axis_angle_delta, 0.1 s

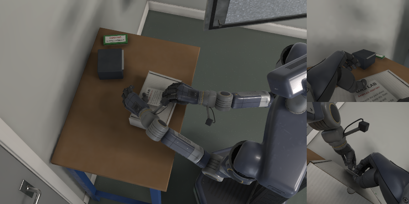R 476 42 1006, 76 28 -59, 55 20 81, 1, tips 16 40 124, 21 57 125, 4 56 125, -12 51 120, -28 54 109. L 598 70 1000, 34 -65 -68, -92 -9 -38, 42, tips 18 -20 124, 21 -76 126, 4 -77 126, -12 -77 121, -28 -79 109. Base. Camera 135 659 2525, 23 -35 -91, -87 -50 -3

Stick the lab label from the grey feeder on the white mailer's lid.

right position: -0.2 0.0 0.1; rotation: -0.34 0.94 0.02 2.1; gripper: 1.6; thumb: 0.0 -1.0 0.0; index: 0.0 0.6 0.0; middle: 0.0 0.7 0.0; ring: -0.1 1.1 0.1; little: 0.0 0.8 0.0
left position: 0.0 0.0 -0.3; rotation: 0.98 0.17 -0.13 0.2; gripper: 4.7; thumb: -0.7 0.5 0.0; index: 0.0 0.0 0.0; ring: 0.0 0.0 0.0; little: 0.0 0.0 0.0
base: 0.0 0.0 0.0
